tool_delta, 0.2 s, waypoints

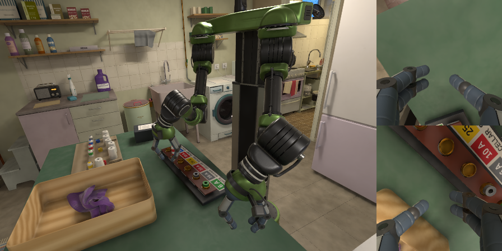R -114 414 691, 3 100 1, 98 -3 -22, 31, tips 0 -25 145, 12 23 147, -12 23 146. L 106 416 356, 0 100 0, -100 0 2, 30, tips 0 24 145, 12 -23 147, -12 -23 147. Base. Camera 529, -3 38 93, 100 7 0

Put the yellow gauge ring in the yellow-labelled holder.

R562344492501500520501t500500500i500500500m500500500 L500500500501500500500t500500501i500500500m500500500 B500500500
